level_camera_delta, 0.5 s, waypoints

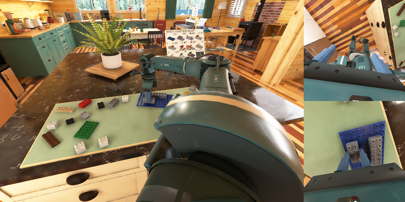R -17 413 617, 0 100 0, 12 0 99, 31. L -326 -28 -110, 0 100 0, 44 0 90, 110. Base. Head -64 35. Camera 458, 0 57 82, 100 0 0

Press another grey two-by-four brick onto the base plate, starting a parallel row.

R500505499500500500470 L500500500 B500500500
